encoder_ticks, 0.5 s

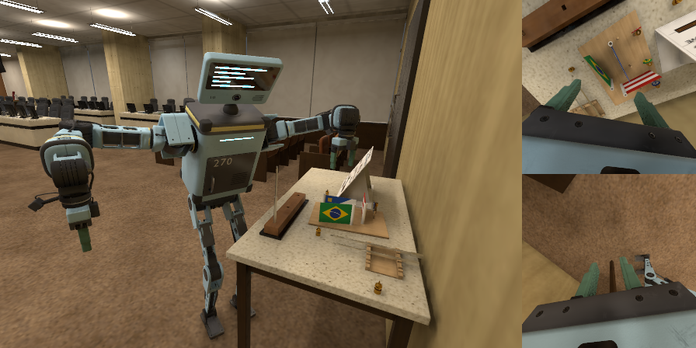R joints 55 100 -41 99 -83 79 90, 356 -599 160, 0 0 -100, -100 -4 0, 38. L joints 136 62 -100 103 103 -100 35, 465 355 281, -3 1 -100, 12 99 1, 96. Torso joints 439. Base. Camera 1129 -535 568, -78 54 -31, 56 83 2
2668,3189,1579,3179,1106,2950,3078,38,3593,2750,915,3224,3225,915,2447,96,439,0,0,2048

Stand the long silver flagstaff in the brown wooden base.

2667,3188,1578,3177,1105,2950,3077,38,3495,2560,873,2992,3163,875,1978,71,440,0,0,2048
